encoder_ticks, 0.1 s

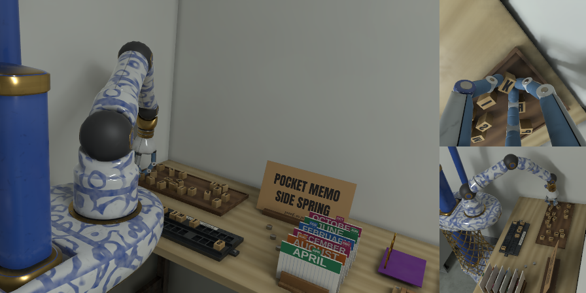R joints -32 61 -1 74 7 42 10, 553 318 35, 3 9 -100, 96 28 5, 16, tips 0 -26 146, 9 6 147, -9 7 147. Torso joints 590. Base. Camera -536 -602 611, 84 46 -30, 51 -86 10
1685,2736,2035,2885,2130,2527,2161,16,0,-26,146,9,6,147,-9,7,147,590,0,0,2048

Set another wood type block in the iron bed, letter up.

1685,2736,2035,2886,2130,2526,2162,1,0,-19,144,9,1,147,-9,2,146,590,0,0,2048
